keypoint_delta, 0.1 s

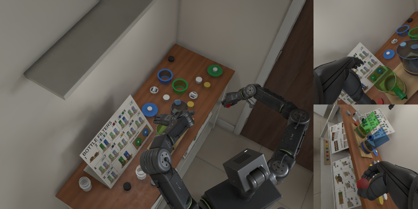R 429 1600 995, -3 98 19, -100 -1 -8, 24, tips 13 21 104, 20 57 105, 6 58 105, -8 35 47, -18 34 43. L 60 1412 757, 0 100 -1, 79 -1 -61, 81, tips 13 22 97, 18 -101 97, 3 -102 98, -10 -102 95, -23 -97 79. Base. Camera 1704, 0 85 53, 100 0 0

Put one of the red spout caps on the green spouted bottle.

R454476433457480558488480549t501518495i499491498m500491497r500499501l500500500 L493548531488500490510499514t500500500i500500500m500500500r500500500l499499498 B500500500
